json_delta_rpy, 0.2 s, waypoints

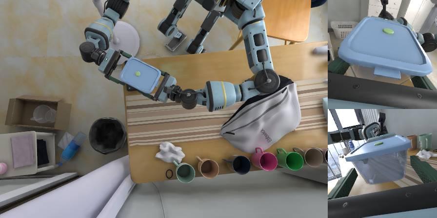R 593 31 890, -22 98 5, 98 22 0, 110. L 574 119 889, 20 -95 -22, -98 -20 -1, 102. Camera 732 340 1861, -11 -8 -99, -63 78 0

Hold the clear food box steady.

{"right": {"position": {"x": -5.7, "y": 27.7, "z": 1.0}, "rotation": {"roll": 0.0, "pitch": -0.2, "yaw": 0.0}}, "left": {"position": {"x": 0.0, "y": 0.4, "z": 0.2}, "rotation": {"roll": -0.1, "pitch": 0.0, "yaw": 0.0}, "grip": 0.84}}
